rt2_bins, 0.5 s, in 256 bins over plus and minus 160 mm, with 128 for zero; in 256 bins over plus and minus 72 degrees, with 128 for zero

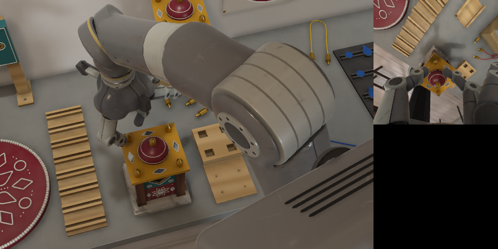R 516 122 1026, 3 -5 -100, 40 -92 6, 32, tips 0 -29 176, 30 124 158, 0 27 178, -30 123 158. Base. Camera -81 334 1931, 50 -29 -82, -49 -87 1

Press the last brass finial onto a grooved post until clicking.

0 63 101 186 132 130 128 155 128 122 128 128 127 129 128 134 128 128 128 128 128 128 128
